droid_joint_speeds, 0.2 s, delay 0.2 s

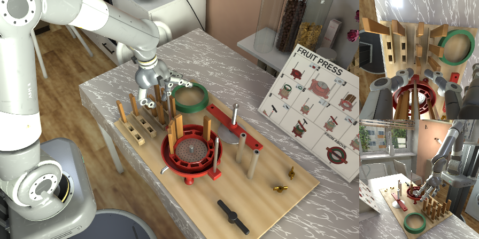R joints -28 15 2 119 -15 48 8, 469 232 164, 9 2 -100, 97 21 9, 25, tips 0 -25 176, 30 124 157, 0 23 178, -30 124 157. Torso joints 707. Camera 265 -472 899, 24 60 -76, 90 -42 -5

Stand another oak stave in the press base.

[0.01, 0.05, 0.00, 0.02, 0.02, -0.08, 0.02, 0.94, 0.000, 0.019, 0.000, 0.000, 0.000, 0.000, 0.000, -0.011, 0.002, 0.000, 0.000, 0.000, 0.000]
